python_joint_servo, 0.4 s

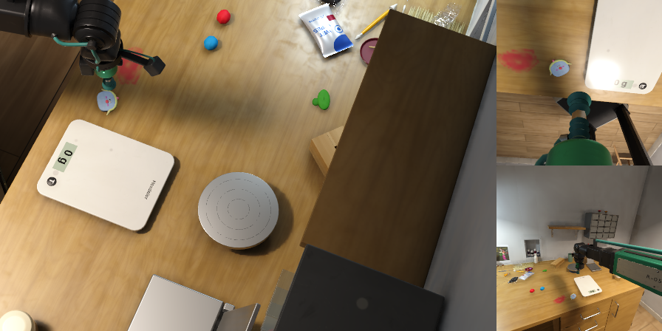R joints 30 84 44 74 0 -84 -6, 564 -301 166, 0 0 -100, -42 -91 0, 40. Torso joints 669. Camera 427 -1039 1468, 21 35 -91, 91 -40 6
arm.servo_j([0.530, 1.471, 0.044, 0.074, -0.002, -1.467, -0.100])
arm.gripper.move(0.040)
torso.move(0.669)

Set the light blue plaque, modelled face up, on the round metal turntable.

arm.servo_j([0.458, 1.336, 0.042, 0.072, -0.003, -1.333, -0.011])
